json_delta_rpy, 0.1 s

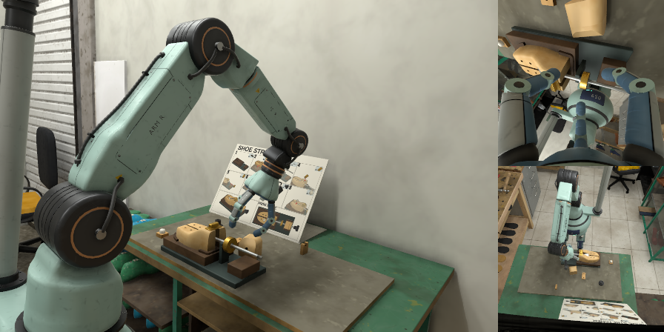R 406 32 132, -35 27 -90, -43 -90 -10, 72, tips 0 -44 147, 38 22 147, -38 22 147. Base. Camera -269 -555 465, 75 64 -20, 66 -75 5

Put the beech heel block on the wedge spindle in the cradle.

{"arm": {"position": {"x": 9.4, "y": 3.7, "z": -3.5}, "rotation": {"roll": -3.1, "pitch": -3.8, "yaw": -8.0}, "grip": 0.51}}
